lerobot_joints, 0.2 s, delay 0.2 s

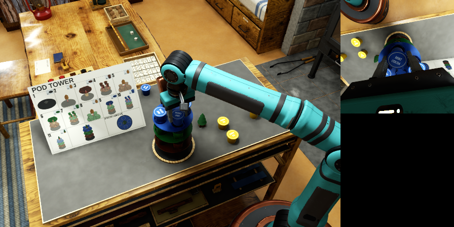R joints -31 -6 88 0 97 38, 514 269 263, -1 0 -100, 12 99 0, 50. Camera -93 673 1097, 57 -35 -75, -55 -84 -2
{"j1.pos": -30.6, "j2.pos": -5.5, "j3.pos": 88.5, "j4.pos": 0.2, "j5.pos": 97.2, "j6.pos": 37.6, "grip.pos": 45}

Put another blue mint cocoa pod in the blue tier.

{"j1.pos": -30.6, "j2.pos": -5.8, "j3.pos": 90.1, "j4.pos": 0.2, "j5.pos": 95.9, "j6.pos": 37.6, "grip.pos": 44}
